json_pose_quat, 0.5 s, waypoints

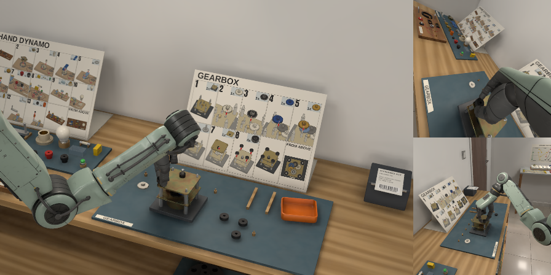R 490 -303 985, 2 0 -100, 85 52 2, 9, tips 19 37 148, 21 76 150, 9 54 76, -13 52 68. Camera -777 -711 1944, 83 19 -53, 25 -97 4
{"arm": {"position": [0.490, -0.303, 0.985], "rotation": [0.006, 0.489, 0.872, 0.006], "gripper": 0.009, "thumb": [0.019, 0.037, 0.148], "index": [0.021, 0.076, 0.150], "middle": [0.009, 0.054, 0.076], "ring": [-0.013, 0.052, 0.068]}}

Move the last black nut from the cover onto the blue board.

{"arm": {"position": [0.489, -0.304, 0.988], "rotation": [0.001, 0.440, 0.898, 0.007], "gripper": 0.000, "thumb": [0.020, 0.050, 0.144], "index": [0.023, 0.060, 0.146]}}
